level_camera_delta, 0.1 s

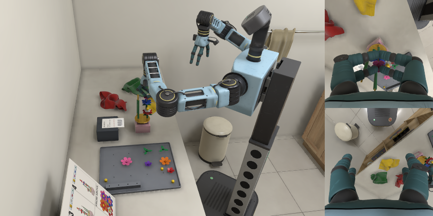R 243 666 1387, 0 100 0, -53 0 -85, 112, tips 19 -66 131, 19 66 131, -19 66 131, -19 -66 131. L -28 829 1221, 0 100 0, 88 0 -48, 0, tips 19 6 108, 19 -6 108, -19 -9 108, -19 9 108. Base. Camera 1855, 3 59 81, 100 -6 0

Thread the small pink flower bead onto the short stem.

R500500500500500500500 L499507501500498500501t500498498i500505496m500506496r500494496 B500500500
